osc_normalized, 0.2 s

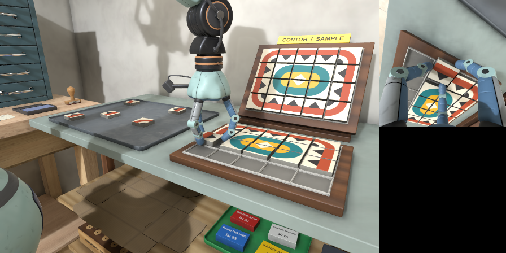R 384 -221 35, 1 0 -100, 100 -5 1, 56, tips 0 -32 145, 32 19 147, -33 18 147. Base. Camera -68 -480 229, 78 54 -31, 56 -83 -1

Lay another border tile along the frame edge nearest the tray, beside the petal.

[-0.028, -0.004, 0.056, -0.111, 0.077, 0.006, 0.15, 0.000, 0.000, 0.000, 0.000, 0.000, 0.000, 0.000, 0.000, 0.000, 0.000, 0.000, 0.000]
